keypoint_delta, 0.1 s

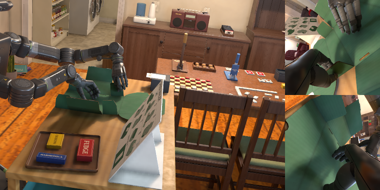R -181 763 1721, 50 86 -8, 25 -5 97, 76, tips 9 1 123, 18 91 125, 4 91 125, -12 93 122, -27 94 107. L -39 730 1840, 32 95 -5, 4 3 100, 0, tips 15 -40 124, 22 -53 126, 4 -54 125, -12 -47 122, -28 -50 110. Base. Camera 779, 5 38 92, 99 -12 0

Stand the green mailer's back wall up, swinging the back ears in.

R504513497498500503496503494t506501501i503500501m500501500l500500500 L474490503518492497518492497t502485495i498509496m500504498r500500500l500500500 B500500500
